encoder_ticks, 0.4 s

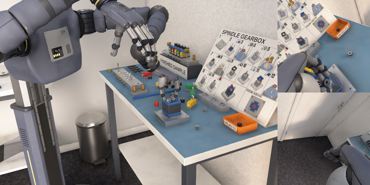R joints 100 43 -67 103 -108 97 -126, 560 -183 383, 0 0 -100, 100 0 0, 96, tips 15 -12 123, 21 106 124, 4 106 125, -13 107 122, -28 104 102. L joints 92 35 -107 116 54 -96 126, 503 162 113, 0 -1 -100, -75 -66 1, 17, tips 15 -31 125, 24 -63 126, 7 -62 125, -10 -40 66, -21 -39 60. Torso joints 745. Base. Camera 939 -806 575, -47 80 -38, 87 49 -5
3182,2539,1282,3216,814,3153,618,96,15,-12,123,21,106,124,4,106,125,-13,107,122,-28,104,102,3098,2448,829,3371,2664,959,3477,17,15,-31,125,24,-63,126,7,-62,125,-10,-40,66,-21,-39,60,745,0,0,2048

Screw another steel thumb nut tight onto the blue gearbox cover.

3181,2538,1284,3216,813,3155,619,96,15,-12,123,21,106,124,4,106,125,-13,107,122,-28,104,102,3152,2296,760,3158,2984,866,3884,16,15,-31,125,24,-63,126,7,-62,126,-10,-40,66,-21,-39,60,745,0,0,2048
